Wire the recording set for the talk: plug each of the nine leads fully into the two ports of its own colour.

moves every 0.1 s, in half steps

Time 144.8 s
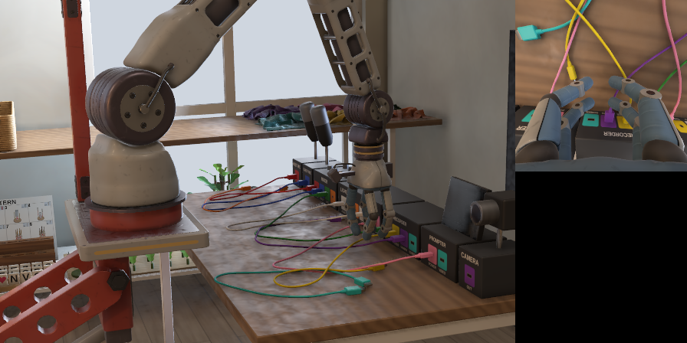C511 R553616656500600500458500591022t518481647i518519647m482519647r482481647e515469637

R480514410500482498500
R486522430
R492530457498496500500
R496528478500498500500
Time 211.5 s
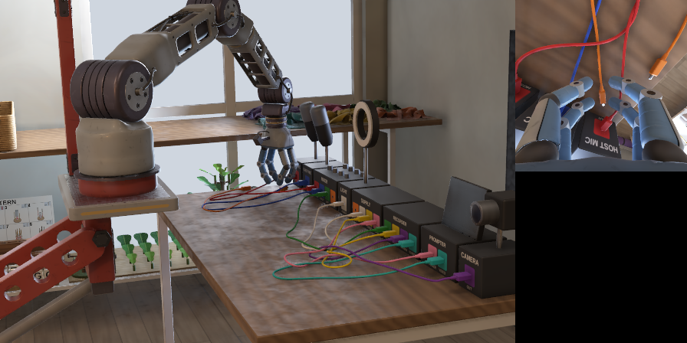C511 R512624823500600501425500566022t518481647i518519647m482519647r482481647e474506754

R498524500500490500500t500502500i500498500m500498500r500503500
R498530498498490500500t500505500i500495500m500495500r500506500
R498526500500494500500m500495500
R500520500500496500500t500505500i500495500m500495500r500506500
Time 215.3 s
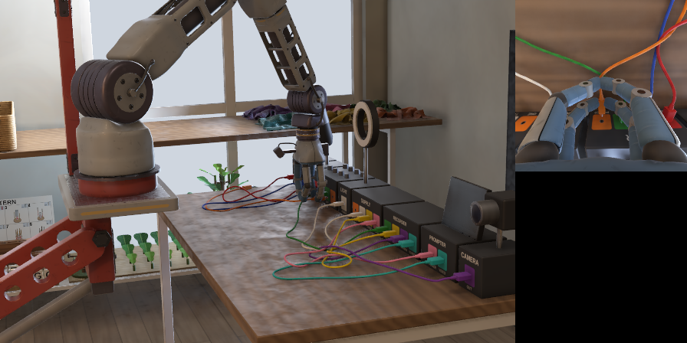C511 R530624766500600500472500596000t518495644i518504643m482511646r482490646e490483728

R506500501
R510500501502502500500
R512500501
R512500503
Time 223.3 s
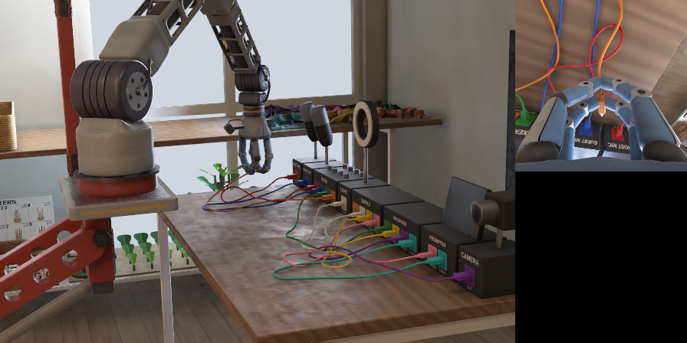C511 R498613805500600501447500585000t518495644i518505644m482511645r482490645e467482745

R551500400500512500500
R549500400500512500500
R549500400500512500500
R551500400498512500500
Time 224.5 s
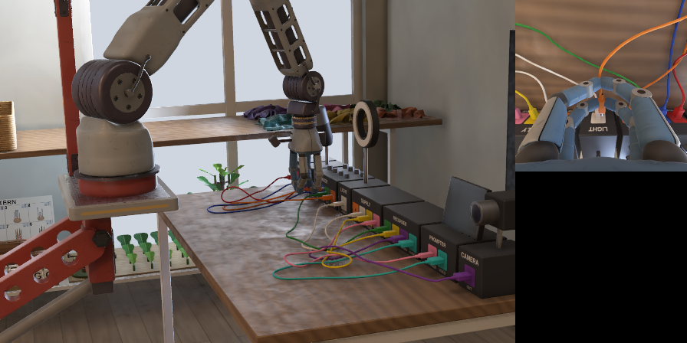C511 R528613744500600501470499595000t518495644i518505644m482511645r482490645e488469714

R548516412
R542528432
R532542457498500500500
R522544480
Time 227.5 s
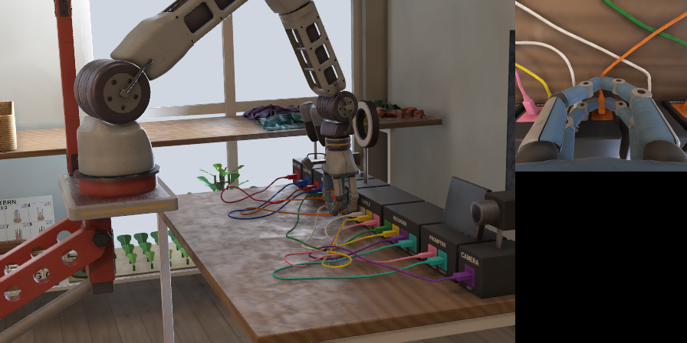C511 R546624731502600501471500596000t518495644i518504644m482511645r482490645e502479708

R516500505
R519500508
R521500508
hold
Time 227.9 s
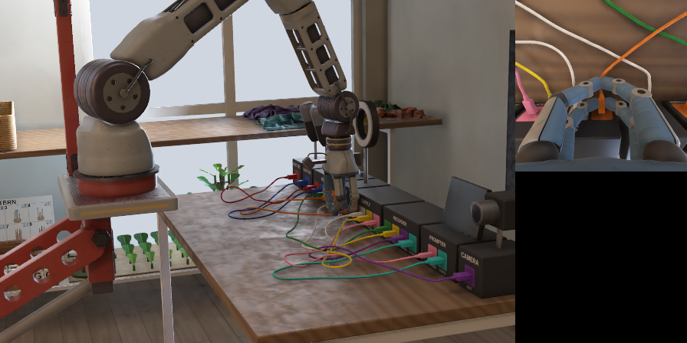C511 R547624731501600500471500596000t518495644i518504644m482511645r482490645e503480708

R500500500500500498500
hold
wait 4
R502500502t500528480i500461468m500455465r500544466
R500500502t500514492i500477486m500471484r500528484
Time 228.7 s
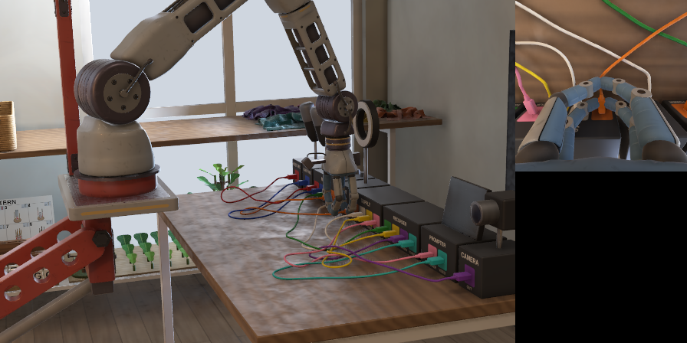C511 R546624731502600500472500596000t518495644i518504644m482511645r482490645e502479708

Rt500496501i500501500m500495498r500504499
R502500500t500490503i500511503m500505501r500495501
R502502500t500489503i500513503m500505501r500494501
R502502500t500493502i500513503m500505501r500495501
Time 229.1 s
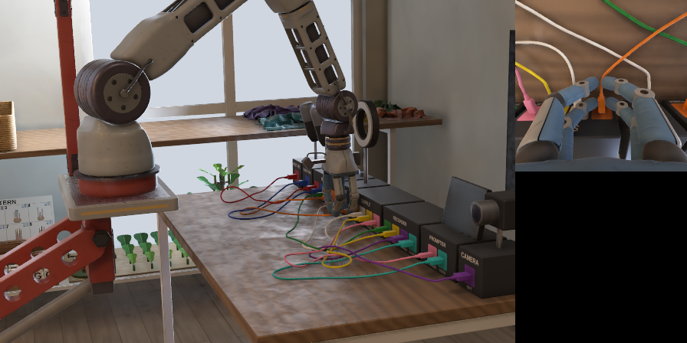C511 R547624731502600501471500596008t518487646i518511646m482514646r482486646e502479708

Rm500502501
Ri500501500r500499500
Ri500498500m500499500r500501500
R494492499
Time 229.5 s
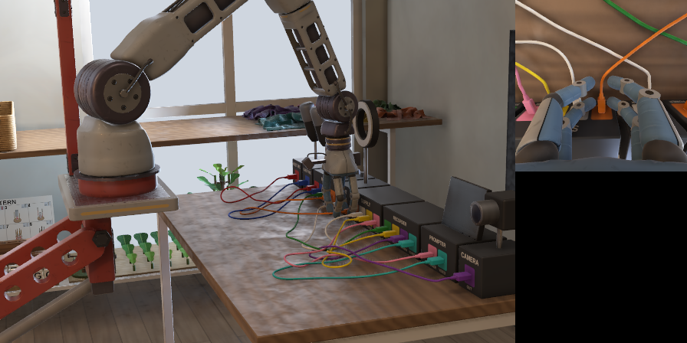C511 R547624731502600501471500596017t518484647i518517647m482516647r482484647e502479708

R486478497
R472456493
R459438488
R447422485t500497500i500503500m500503500r500497500
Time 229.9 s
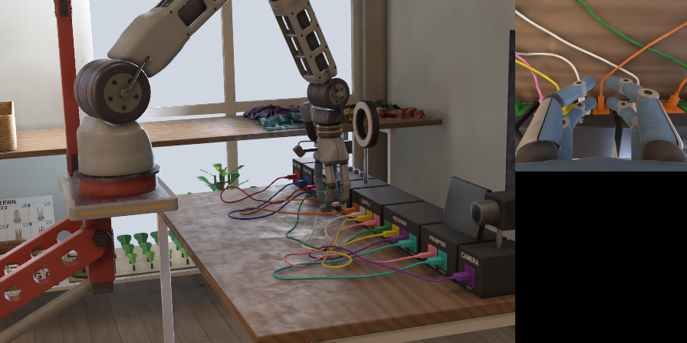C511 R540614730502600501471500596016t518484647i518516647m482516647r482485647e497472706

R441414483t500494500i500506500m500506500r500493500
R435410482500502502500t500491500i500510500m500510500r500490500
R434412480t500489500i500511500m500511500r500489500
R434414480t500489500i500512500m500512500r500488500
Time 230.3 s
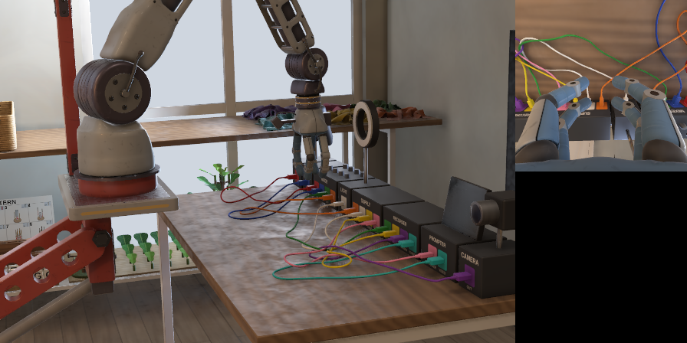C511 R528596726502600501472500596036t518473647i518526647m482526647r482474647e482457699

R435418482500500502500t500489500i500512500m500512500r500488500
R441424485t500489500i500512500m500512500r500488500
R451436486t500489500i500512500m500512500r500488500
R463450489t500488500i500512500m500512500r500488500
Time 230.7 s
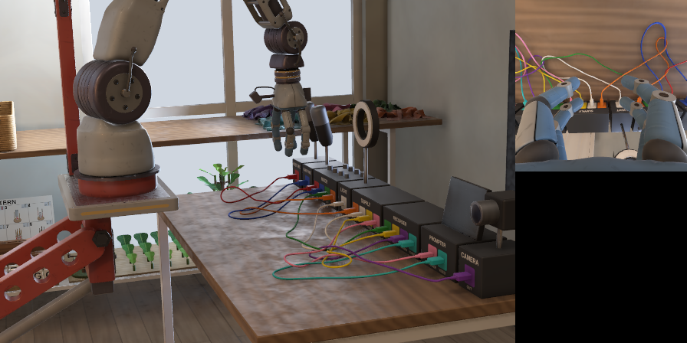C511 R517582723502600501472500596063t518460647i518539647m482539647r482461647e466446691

R471464491t500490500i500510500m500510500r500490500
R482476496500500502500
R492488497
hold
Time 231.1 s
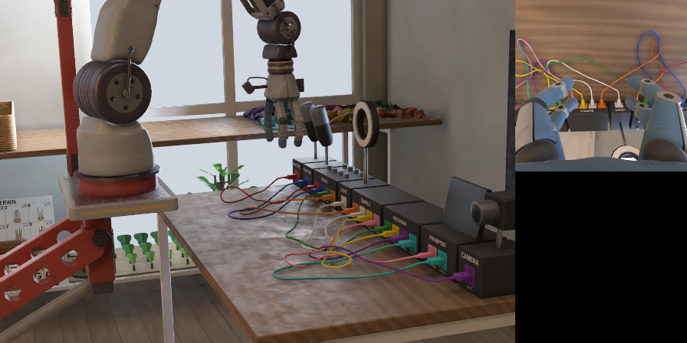C511 R513577722501600501472500596079t518452647i518547647m482547647r482453647e460443688

Rr500499500
R500502500
hold
hold
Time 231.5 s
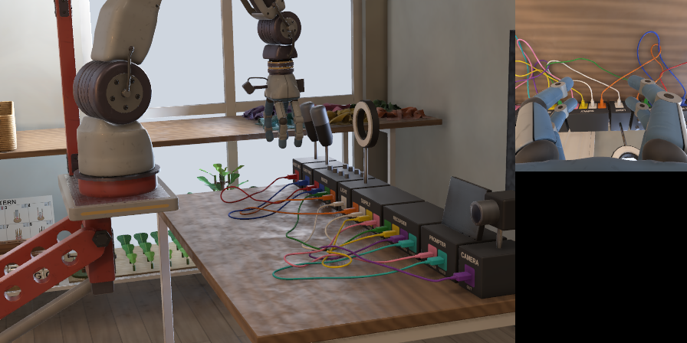C511 R513578722501600501472500596079t518452647i518547647m482547647r482452647e461443688

hold
hold
hold
hold
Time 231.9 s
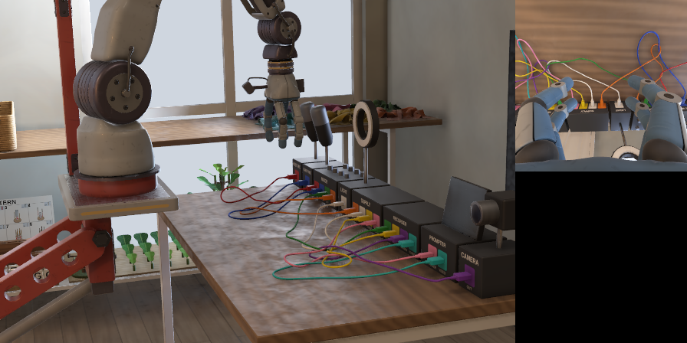C511 R513578722501600501472500596079t518452647i518547647m482547647r482452647e461443688

done
